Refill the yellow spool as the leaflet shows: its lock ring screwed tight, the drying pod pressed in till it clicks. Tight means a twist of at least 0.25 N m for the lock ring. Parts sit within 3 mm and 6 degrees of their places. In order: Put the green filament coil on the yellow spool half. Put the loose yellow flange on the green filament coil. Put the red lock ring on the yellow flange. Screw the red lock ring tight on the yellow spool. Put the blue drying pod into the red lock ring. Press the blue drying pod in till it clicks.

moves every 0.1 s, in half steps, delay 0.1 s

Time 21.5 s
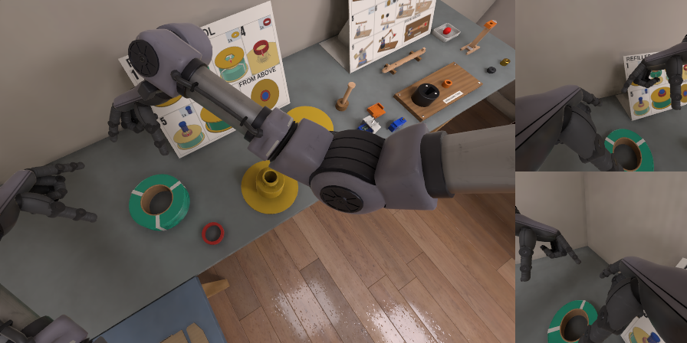C565 R438603314485585449406503533071t515488623i526604624m505544579r489540570l473537566e533571284 L416603287546585527554497416072t515512623i526395625m505457574r489460566l473463559e476564214

R500502500 L500502500
R500510500e500510500 L500512500e500512500
R500524500e500526500 L500524500e500526500
R502538499e500538500 L502538499e500538500
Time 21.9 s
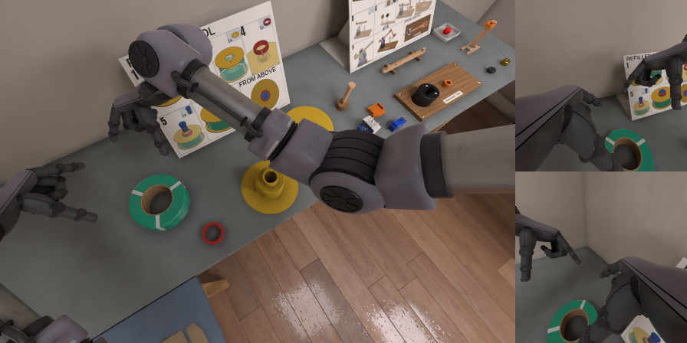C565 R438604314485585449406503533071t515488623i526604624m505543574r489540566l473537560e533572284 L416604287546585527554497416072t515512623i526395625m505457574r489460566l473463559e476565214

R500548500e500542500 L500546500e500542500
R500552500e501542502 L500552500e500542500
R500546500e500542500 L500546500e500540500
R500544500e500542500 L500544500e500542500
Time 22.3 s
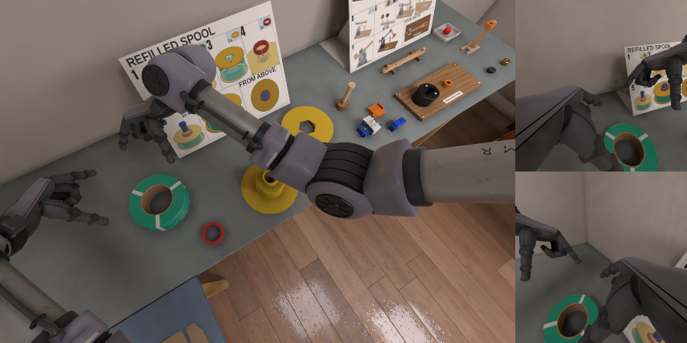C565 R438614314485585449406503533071t515488623i526604624m505543574r489540566l473537560e533580284 L416614287546585527554497416072t515512623i526395625m505457574r489460566l473463559e476573214

R500542500e500542500 L500542500e500542500
R500540500e500542500 L500542500e500542500
R500540500e500540500 L500540500e500542500
R500540500e500540500 L500540500e500542500
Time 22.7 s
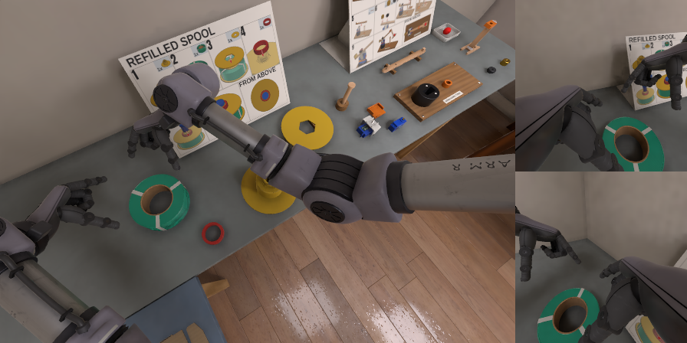C565 R438623314485585449406503533071t515488623i526604624m505543574r489540566l473537560e533589284 L416623287546585527554497416072t515512623i526395625m505457574r489460566l473463559e476582214

R500538500e500540500 L500538500e500542500
R500538500e500540500 L500538500e500540500
R500542500e500542500 L500542500e500542500
R500540500e500542500 L500542500e500542500
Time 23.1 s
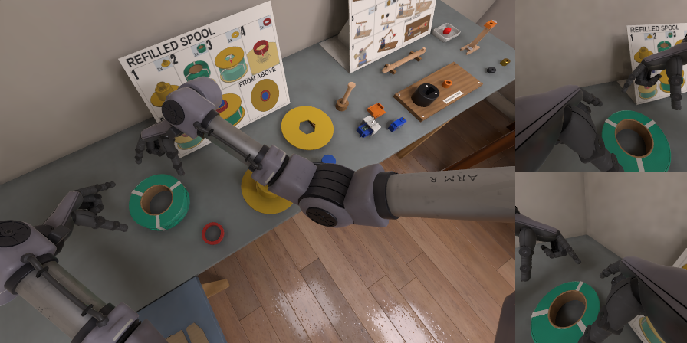C565 R438632314485585449406503533071t515488623i526604624m505543574r489540566l473537560e533598284 L416632287546585527554497416072t515512623i526395625m505457574r489460566l473463559e476591214

R500538500e500542500 L500538500e500544500
R500528500e497538499 L500526500e500540500
R500514500e498522501 L500514500e500524500
hold
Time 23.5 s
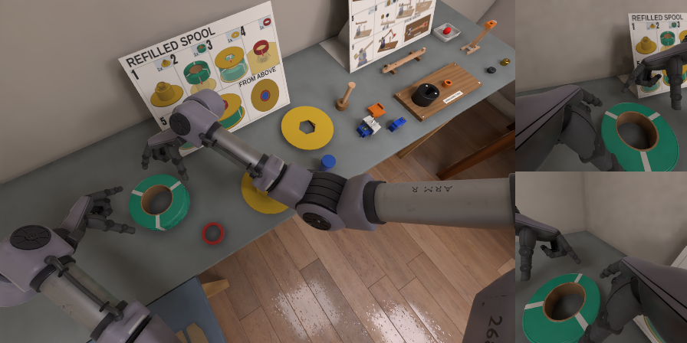C565 R438640314485585449406503533071t515488623i526604624m505543574r489540566l473537560e533607284 L416640286546585527554497416072t515512623i526395625m505457574r489460566l473463559e476600214

hold
hold
R500502500
hold
R498512501 L498512501
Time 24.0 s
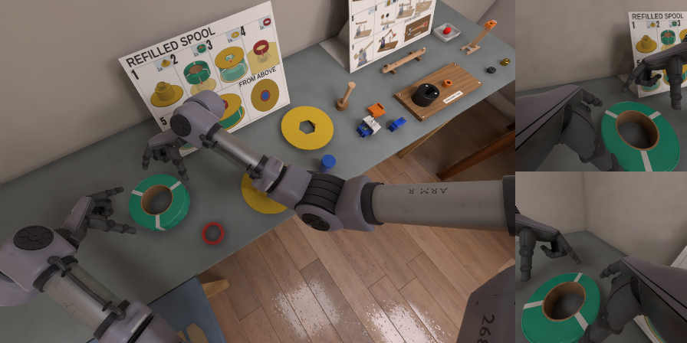C565 R438640314485585449406503533071t515488623i526604624m505543574r489540566l473537560e533608284 L416640286546585527554497416072t515512623i526395625m505457574r489460566l473463559e476601214

R497530499 L498528501
R498542496 L501540502
R498544496 L504544503
R497534495 L506534506
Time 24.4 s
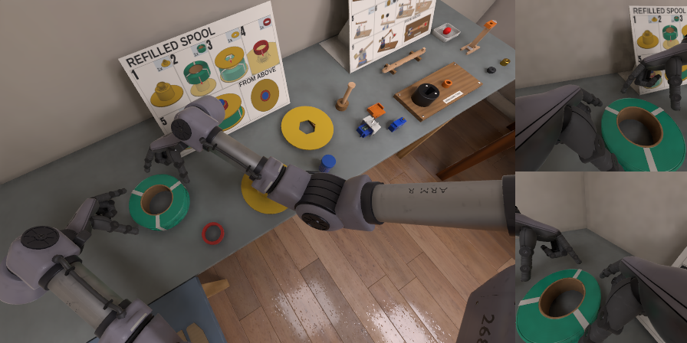C565 R437645314485585449406503533071t515488623i526604624m505543574r489540566l473537560e533608284 L416645287546585527554497416072t515512623i526395625m505457574r489460566l473463559e476600214

R493520490 L507520510
R492508489 L507508510
L503504505
hold
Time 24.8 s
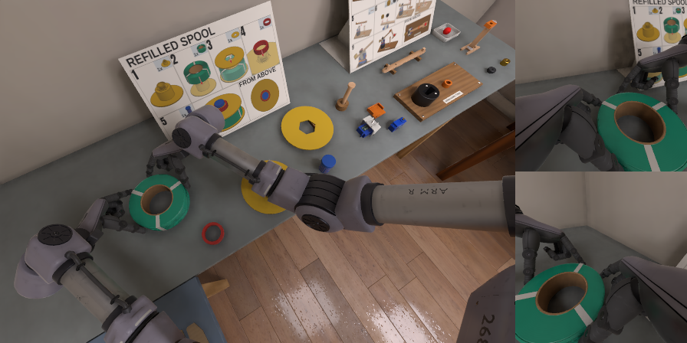C565 R436650312485585449406503533071t515488623i526604624m505543574r489540566l473537560e533608284 L417650288546585527554497416072t515512623i526395625m505457574r489460566l473463559e477600215

L500500500
hold
R498502496 L503500501
R494500494 L506500506
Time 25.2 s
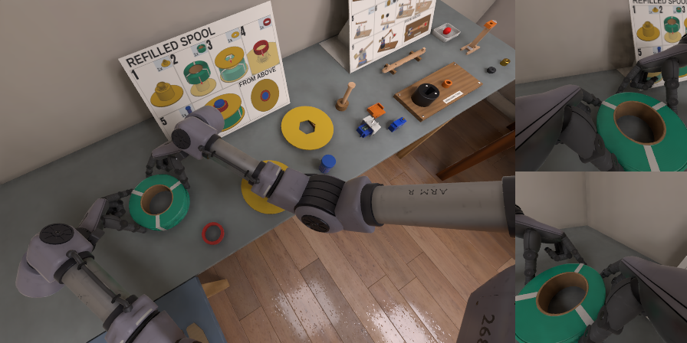C565 R436650312485585449406503533071t515488623i526604624m505543574r489540566l473537560e533608283 L417650289546585527554497416072t515512623i526395625m505457574r489460566l473463559e477600215

R491500491 L508500511
R490500490 L508500511
R492500489 L508500511
Rt504504502 L509502509t504497501
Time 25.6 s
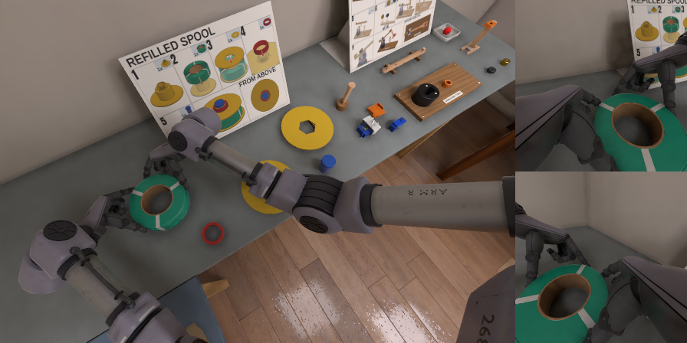C565 R435650311485585449406503533075t511484621i526605624m505543574r489540566l473537560e532607283 L418650290546585526554497416075t512515622i526395624m505457574r489460566l473463559e477600216

R495500491t506506502 L509502509t506496502
R495502491t507507503i500498501 Lt507495502i500501500
R495502491t505510504i499491502m500500499r500500499l500500499 L507502510t505491504i499505502m500500499r500500499l500500499
R494500489m500500497r500500497l500500498 L509502509m500500497r500500497l500500498
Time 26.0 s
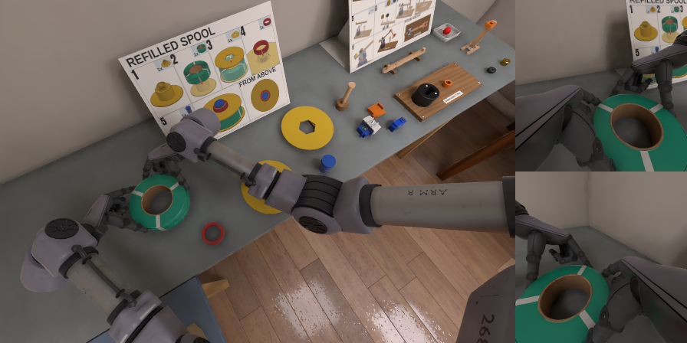C565 R434650310485585450405503532076t510482620i526604625m505543574r489540566l473537560e531607282 L419650291546585526553497415077t510517621i526395624m505457574r489460566l473463559e477600216

Rl500500497 L509502509l500500498
R494502489m500500497r500500497 L509502509i500503501m500500497r500500497l500500498
R493502488m500500497r500501498l500500498 Lm500500497r500499498l500499498
Rt507511505r500501498l500501498 L510502510r500499498
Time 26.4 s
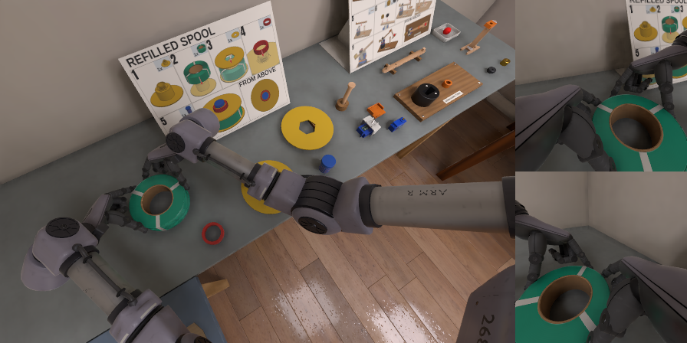C565 R434650310485585450406503533076t509481620i526602625m505543571r489540562l473537557e531606282 L419650291546585526554497416078t509519619i526395625m505457571r489460563l473463557e478600216

hold
Lt508488506r500500499l500500499
hold
hold
hold
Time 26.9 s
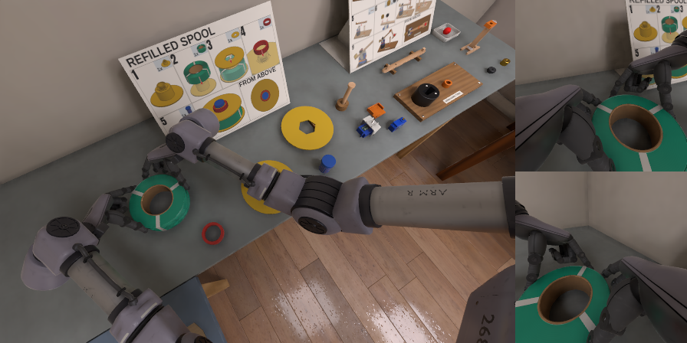C565 R434650310485585450406503533077t508480619i526602625m505543569r488541561l473538555e531606282 L419650291546585526554497416078t509518620i526395625m505457569r489459561l473462555e478600217

R495496487t509513506i499495502 L509498509
R495488487 L510488510
R493474488 L508476511
R492462489 L507464512
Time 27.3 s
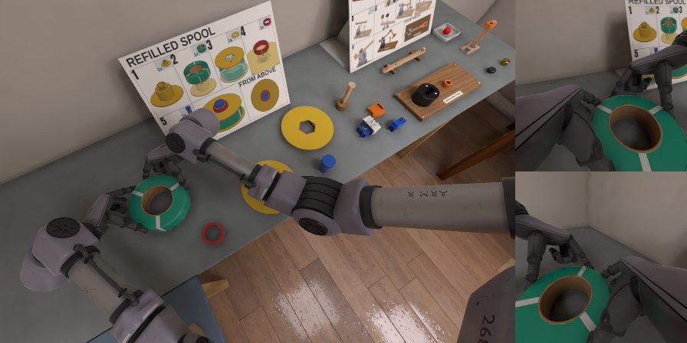C565 R434649310485585450406503533076t508481620i526602626m505543569r488541561l473538555e531607282 L420649291546585526553497416079t508519620i526395625m505457569r489459561l473462555e478600216

R490452490 L507452512
R492444489 L507444512
R492436489498498501500 L508438511
R492436489497496499500 L509438509502494499500
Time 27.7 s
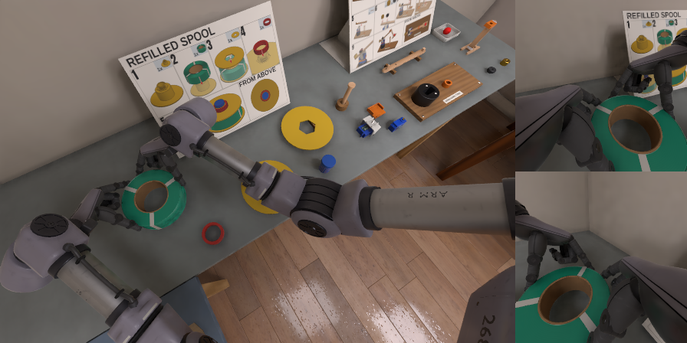C565 R434639310485585450405502533076t508481620i526602626m505543569r488541561l473538555e530606281 L419639291545585526554497416079t508520619i526395625m505457569r489459561l473462555e479601217

R493444488497490499500 L516446505502488499500
R495460487498484501500 L522462502501482497500
R496476488498482501500 L523478501501478497500
R495488487497482499500 L523488501499478498500
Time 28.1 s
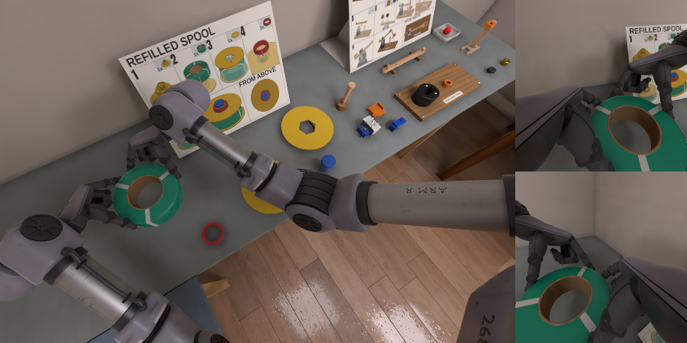C565 R434629309490585449403502524076t508481620i526602626m505543569r488541561l473538555e528603283 L422629290543585530561497421080t507521619i526395625m505457569r489459561l473462555e483604217

R492492486497488499500 L518494504500484500500
R493494488498494501500
R493496488
hold
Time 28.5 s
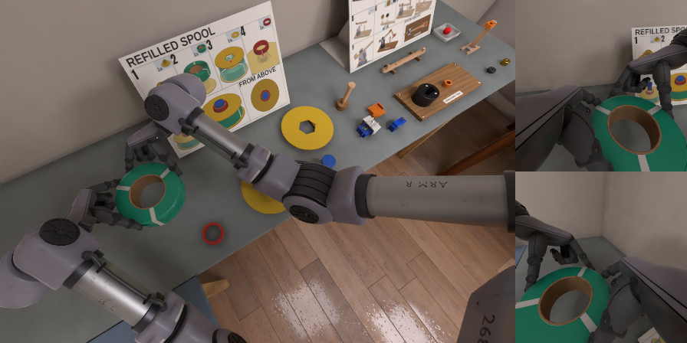C565 R434629309494585448401503515076t507481620i526602626m505543569r488541561l473538555e526600286 L424628289540585534567497426080t507521619i526395625m505457569r489459561l473462555e488608217

hold
B498498500
B492492500
B483483500
B475475500
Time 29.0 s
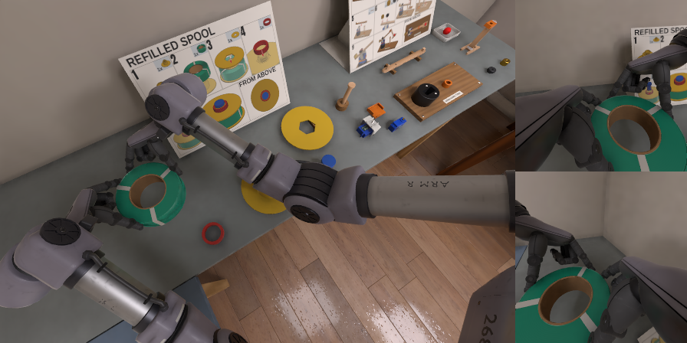C565 R435628309494585448401503515076t507481620i526602626m505543569r488541561l473538555e528600286 L425628289540585533567498426081t507521619i526395624m505457569r489459561l473462555e490608217

B468468500
L506498511 B462462500
B458458500
B455455500
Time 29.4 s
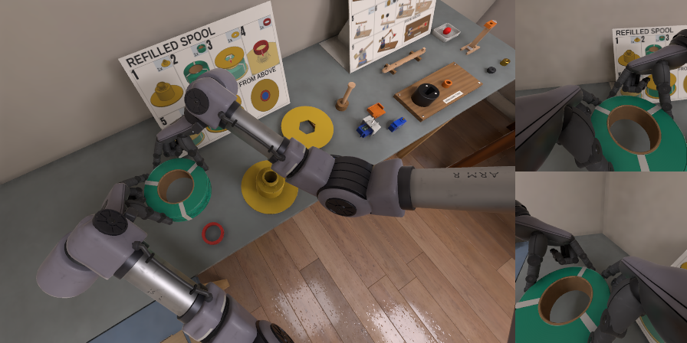C565 R454628313494585448401503515076t507481620i526602626m505543569r488541561l473538555e546600290 L443628293540585533567497426081t507521619i526395624m505457569r489459561l473462555e508608221

B454454500
B453453500
B455455500
B459459500
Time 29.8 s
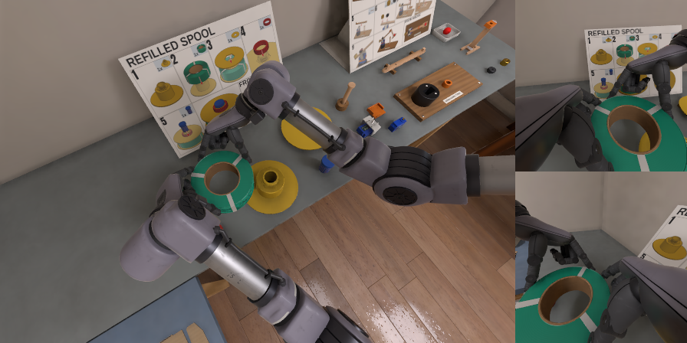C565 R481629319494585448401503515076t507481620i526602626m505543569r488541561l473538555e573600296 L471629298541585533567497426081t507521619i526395624m505457569r489459561l473462555e535608226

B465464500
L499494510 B470470500
B478478500
B485486500
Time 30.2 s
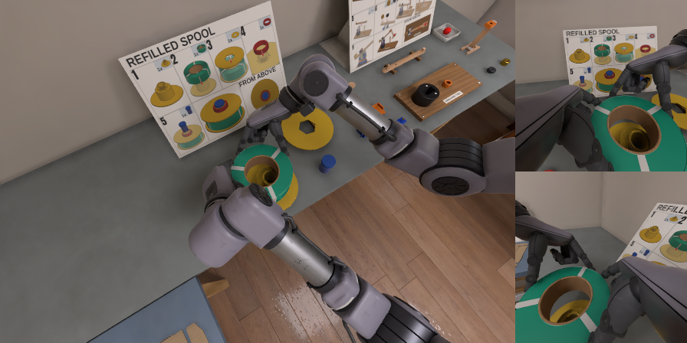C565 R504629324495585448401503515076t507481620i526602626m505543569r488541561l473538555e595600300 L494629303541585534567497426081t507521619i526395624m505457569r489459561l473462555e558608231

B494494500
hold
hold
hold
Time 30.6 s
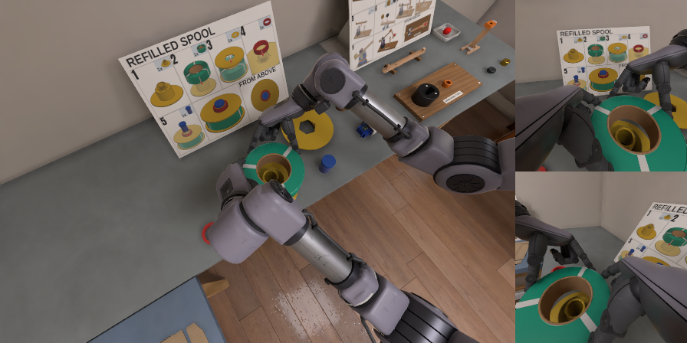C565 R509629324494585448401503515076t507481620i526602626m505543569r488541561l473538555e601600302 L498628304540585533567497426081t507521618i526395624m505457569r489459561l473462555e563608232

hold
hold
hold
hold
R493506490 L500506513
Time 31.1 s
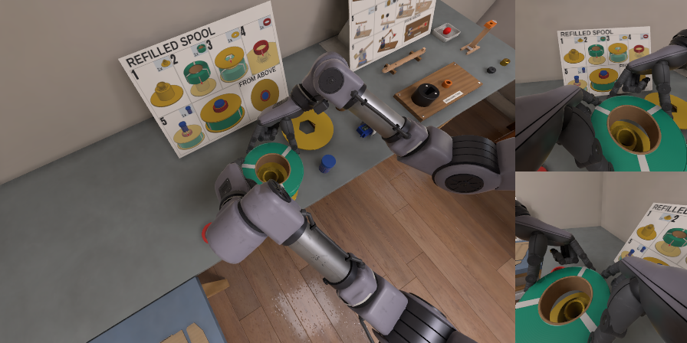C565 R509629324494585448401503515076t507481620i526602626m505543569r488541561l473538555e601600302 L498628304541585533567497426081t507521618i526394624m505457569r489459561l473462555e563608232

R489516492 L498516517
R489522492 L500522516
R493522490 L502522512
R494514489 L506516511
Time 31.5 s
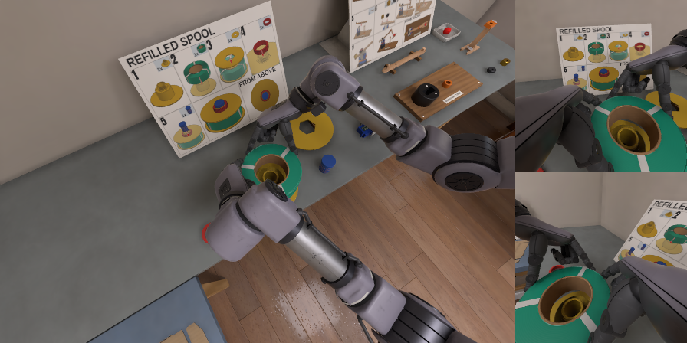C565 R508632325494585448401503515076t507481620i526602626m505543569r488541561l473538555e601600302 L497631305541585533567497426081t507522618i526395625m505457569r489459561l473462555e562607232

R493504488
hold
hold
L504498512
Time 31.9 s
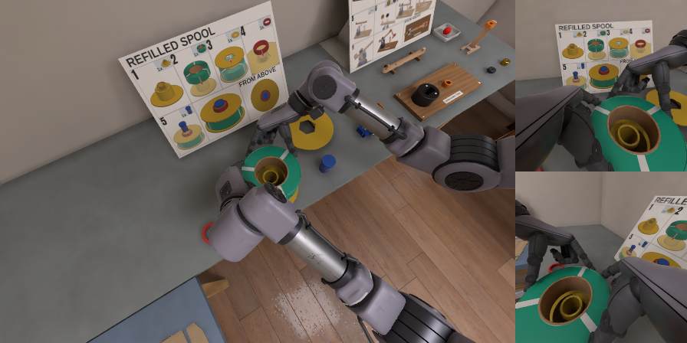C565 R508634325495585448401503515076t507481620i526602626m505543569r488541561l473538555e601600302 L497634305541585533567497426081t506522618i526395624m505457569r489459561l473462555e563608232

hold
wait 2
R493502488 L504502512
R493510488 L504510512
R493514488 L504514512
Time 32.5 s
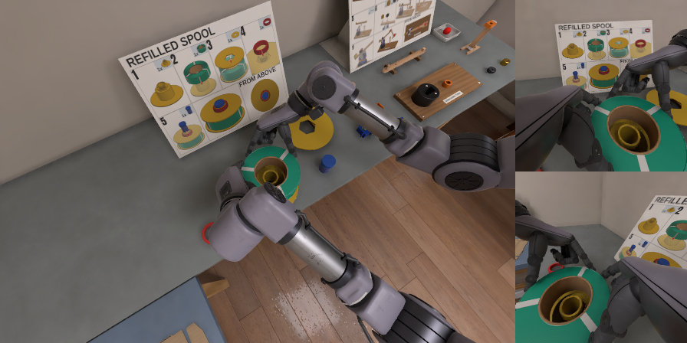C565 R508635325495585448401503515076t507481620i526602626m505543569r488541561l473538555e601600303 L497635305540585533567497426081t506522618i526395624m505457569r489459561l473462555e563608231

R493514488 L504514512
R494520489 L504520512
R494528489 L504528512
R495534487 L504536512
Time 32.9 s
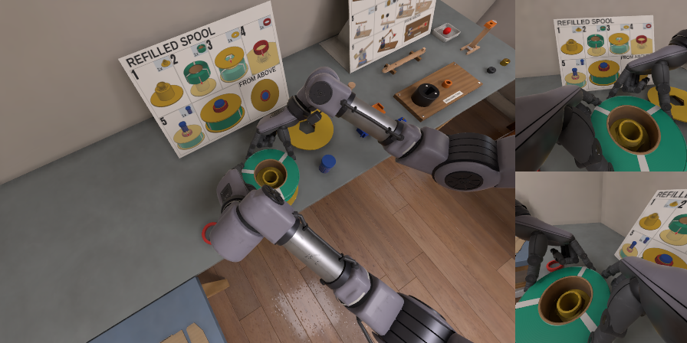C565 R508639325495585448401503515076t507481620i526602626m505543569r488541561l473538555e601600303 L497639305540585533567497426081t506522618i526395624m505457569r489459561l473462555e563608231

R495536487 L504538512
R493534488 L504534512
R493528488 L504528512
R493516488 L504516512
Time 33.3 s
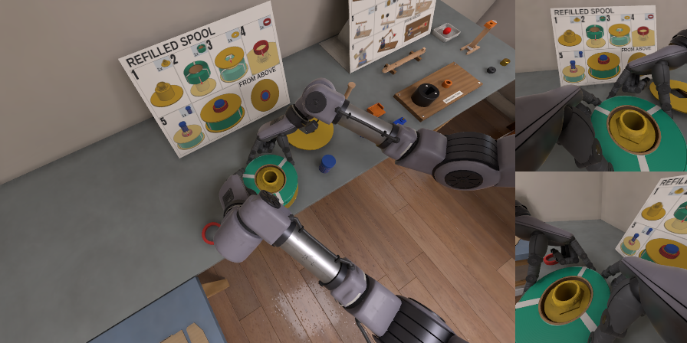C565 R508647325495585448401503515076t507481620i526602625m505543569r488541561l473538555e602600304 L497647305541585533567497425081t506522618i526395624m505457569r489459561l473462555e563609230

hold
hold
R501498497t509509504i499495501 L501500502t506491504i499503501
R507494508t503503502i499498501 L495498491t503496502i499501500
R507478512t499499499i500499500 L492488489t499501499i500501500
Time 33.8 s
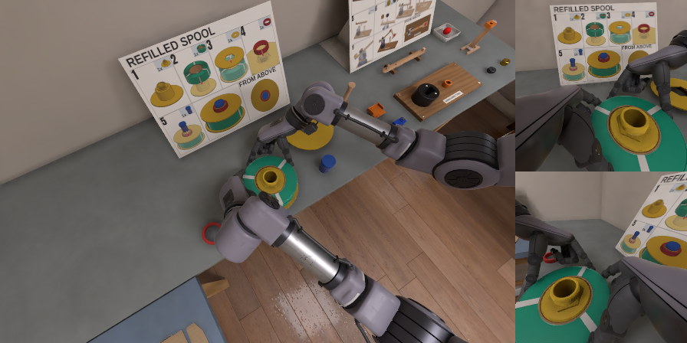C565 R508649325494585448401503515076t508482620i526603625m505543569r488541561l473538555e602600304 L497649305541585533567497426080t507521619i526395624m505457569r489459561l473462555e563609229

R503458514t497499499i500499500 L492472489t498503498i500501500
R500436513506500499500i500501500 L493448492t498502499i500502501
R497424511515500499500t502501501i500503499m500500502r500499502l500500501 L496434493498498501500t502497502i500500501m500500502r500500502l500500501
R491446512524498498500t505504502m500500504r500499503l500500503 L491442484491488509500t505495503i500499500m500500503r500501503l500500503
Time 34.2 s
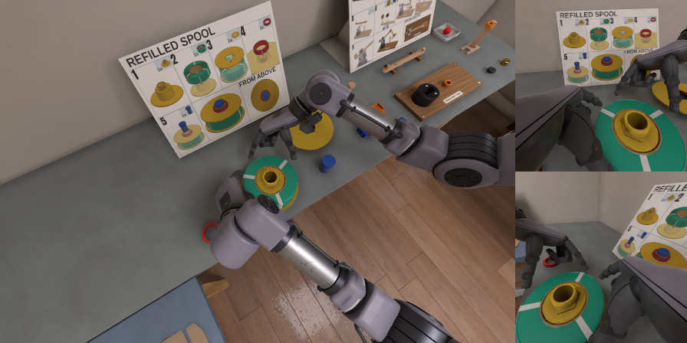C565 R509640328494586449401502516076t507482620i526603625m505543569r488541561l473538555e602601304 L496642303540585534568498427080t507521618i526395624m505457569r489459561l473462555e562609228

R488478516526498497500t506505503m500500504r500499504 L485460472484478518500t506494503i500499500m500500504r500501504
R494498510517498498500t505504502i500501500m500500503l500499503 L488484470484478518500t505495503m500500503l500500503
Rt503503501r500500502 L489496476487482514500t504496502m500500502r500500502
L492502486490490507500
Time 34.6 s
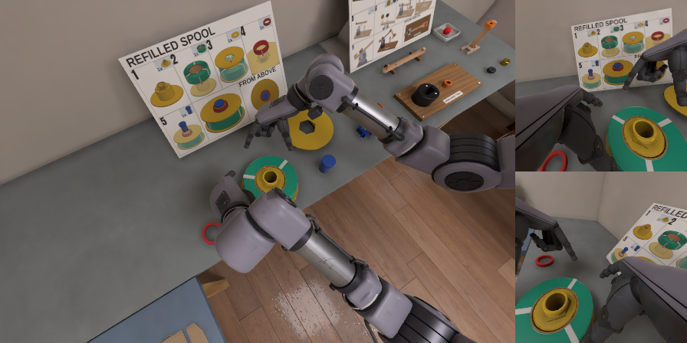C565 R507634331496593463401501515073t513486622i526605624m505543573r489540565l473538558e599599302 L493634298527591531577499436074t513515622i526395625m505457573r489460565l473462558e567611230

hold
Lm500500501
hold
R500500500
B501492498
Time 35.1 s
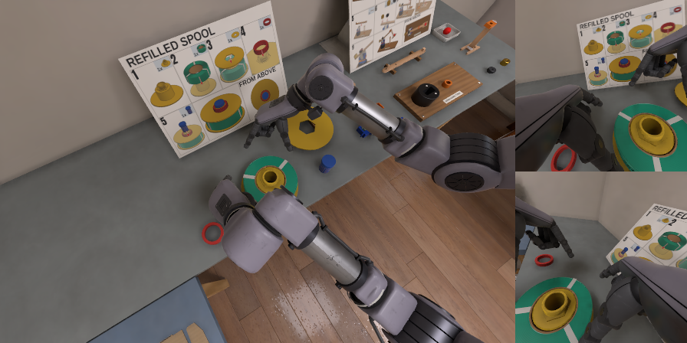C565 R507634331495593463401501515071t515488622i526605625m505543574r489540566l473537559e599599302 L492634296523593529579499439072t515513623i526395624m505457574r489460566l473462559e568611231

B501479494
B501463490
B501451487
B501444485
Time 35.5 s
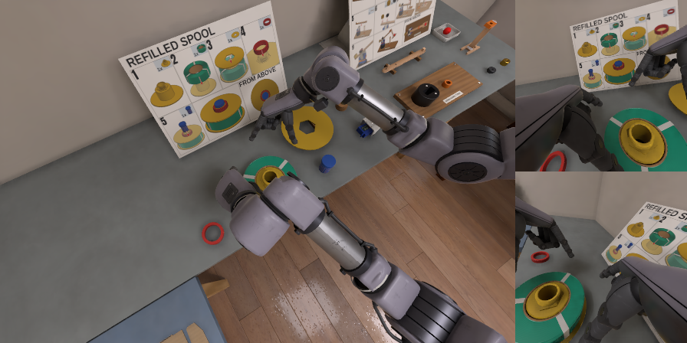C565 R512634340495593463401501517071t515488622i526605625m505543574r489540566l473537559e605598309 L496634305523593528578499438072t515513623i526395624m505457574r489460566l473462559e573611239

B501441484
B501444485
B501449486
B501459489
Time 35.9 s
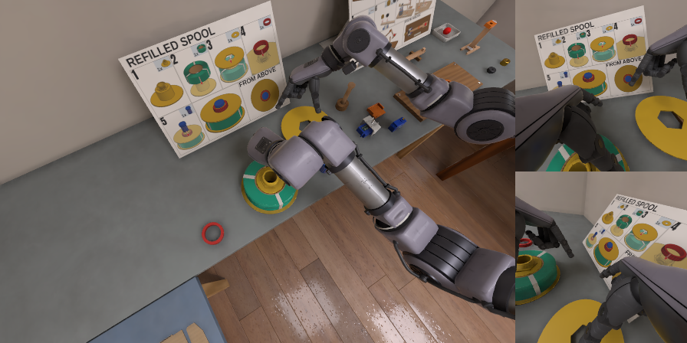C565 R531634367493593464402501521071t515488622i526605625m505543574r489540566l473537559e621598331 L514634332525593527575499434072t515513623i526395624m505457574r489460566l473462559e586611263

B501473493
B500488497
hold
hold
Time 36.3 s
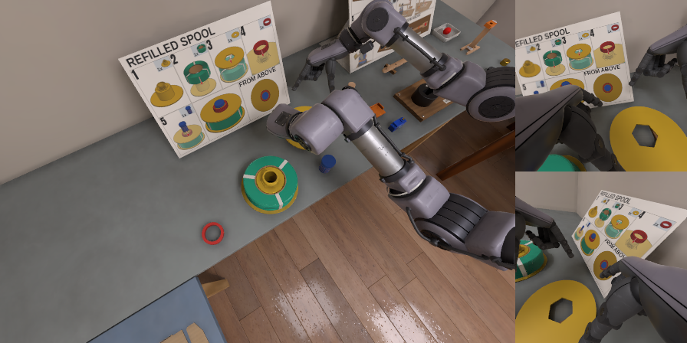C565 R542634381492593464403501523071t515488622i526605625m505543574r489540566l473537559e631599343 L524634347526593527574499433072t515513623i526395624m505457574r489460566l473462559e594611275

hold
hold
hold
hold
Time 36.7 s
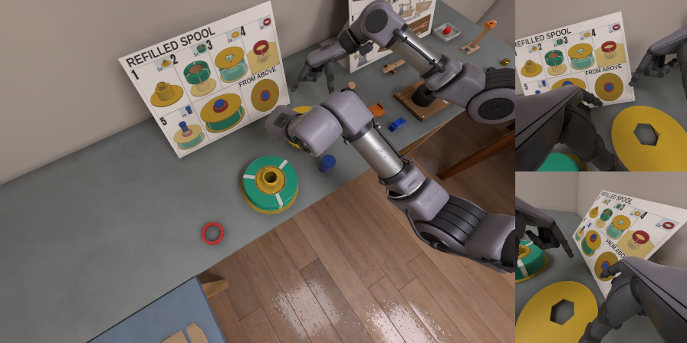C565 R541634380492593464403501523071t515488622i526605625m505543574r489540566l473537559e631598342 L523634346525593527574499433072t515513623i526395624m505457574r489460566l473462559e594611275

R508514507500502500500 L501514502500504500500
R515532515502504499500 L501530506498508501500
R520550516502506499500 L502548508498508501500
R518560516502506499500 L502558508501506502500
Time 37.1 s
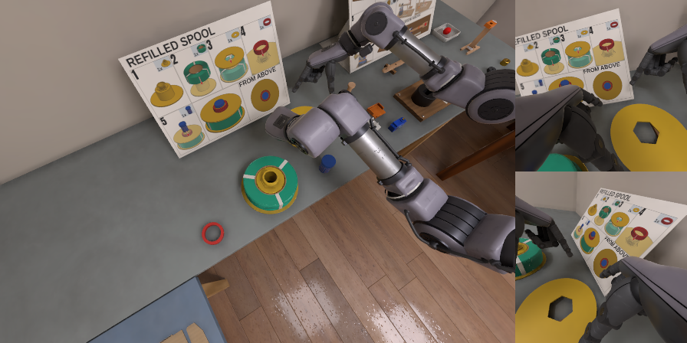C565 R543637381492593464403501525071t515488622i526605625m505543574r489540566l473537559e632600343 L523637346526593525572499431072t515513623i526395624m505457574r489460566l473462559e593611274

R512564509 L502564504501504502500
R503558501 L503558501500502500500
R498552496 L501552502
R495542496 L502542504
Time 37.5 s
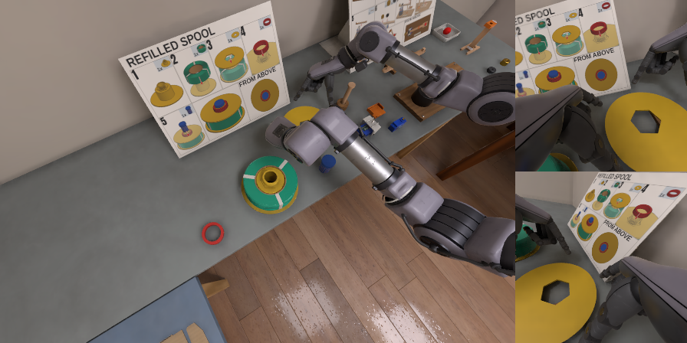C565 R545650383492593465404502527071t515488622i526605625m505543574r489540566l473537559e635602344 L524650347527593524569499428072t515513623i526395624m505457574r489460566l473462559e594612273

R495528491 L507528508
R494512489 L508512511
R495504491 L505504509
hold
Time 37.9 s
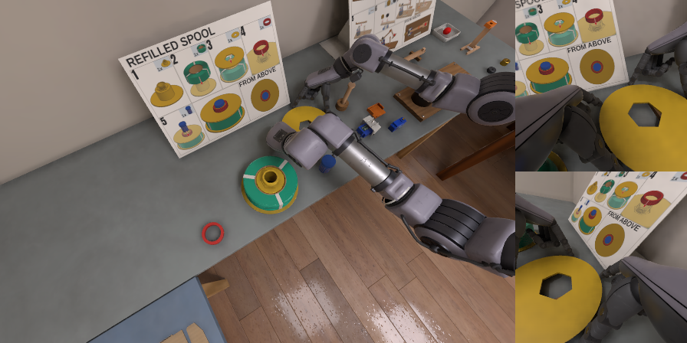C565 R544656382492593465404502527071t515488622i526605625m505543574r489540566l473537559e634602343 L525656349527593524569499428072t515513623i526395624m505457574r489460566l473462559e594612273

hold
hold
L501500502
R496500497 L502500504
R495500496 L503500505
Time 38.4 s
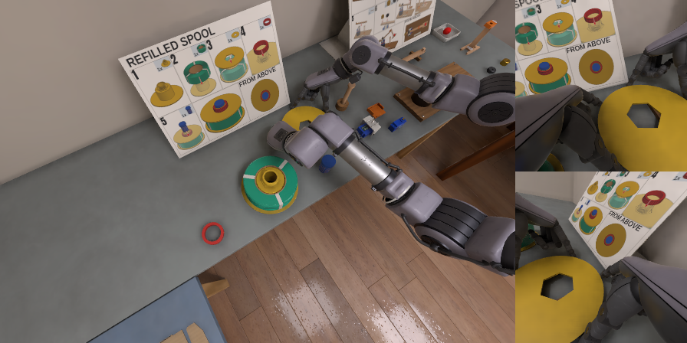C565 R544656381492593465404501527071t515488622i526605625m505543574r489540566l473537559e634602343 L525656349526593524569499428072t515513623i526395624m505457574r489460566l473462559e594612274

R497500495 L503500505
R497500495 L503500505
R497500495 L503500505
R497500495t502501501 L503500505t502498501
